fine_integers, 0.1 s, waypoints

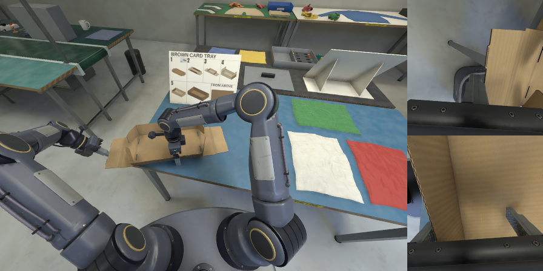R 433 68 16, -3 0 -100, 100 3 -3, 109. L 486 417 -12, 2 -47 -88, 3 -88 47, 0. Base. Camera 46 -8 625, 62 -8 -78, -13 -99 0
43258,6772,1627,-21759,-22428,320,10899,48561,41729,-1168,26489,412,112,0,0,0,0

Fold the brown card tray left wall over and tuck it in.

43079,6773,852,-21636,-22250,717,11000,48510,41332,-568,26488,413,108,42,2,3,0
